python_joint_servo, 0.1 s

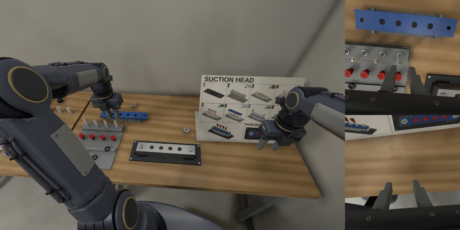R joints -20 19 -10 99 -18 67 1, 439 -183 141, 0 0 -100, 29 -96 0, 40. L joints 24 13 -4 95 -18 63 -4, 392 443 103, 0 -1 -100, 28 -96 1, 24. Torso joints 445. Base. Camera 46 29 632, 63 24 -74, 36 -93 0
right.servo_j([-0.356, 0.328, -0.172, 1.725, -0.313, 1.172, 0.025])
right.gripper.move(0.040)
left.servo_j([0.426, 0.230, -0.068, 1.664, -0.322, 1.100, -0.078])
left.gripper.move(0.024)
torso.move(0.445)
base.move(0.000, 0.000, 0.000)

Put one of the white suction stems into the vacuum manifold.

left.servo_j([0.445, 0.257, -0.078, 1.658, -0.322, 1.066, -0.097])
